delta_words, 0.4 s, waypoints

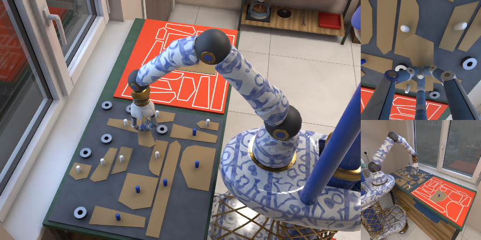R -135 1139 874, 1 100 0, -91 1 42, 9, tips 0 -13 146, 10 6 146, -11 6 146. Base. Camera 1233, 0 78 62, 100 0 0

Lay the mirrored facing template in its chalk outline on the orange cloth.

R right 16 away 113 ccw 33 close 9t500515492i481489487m518489487 B500500500
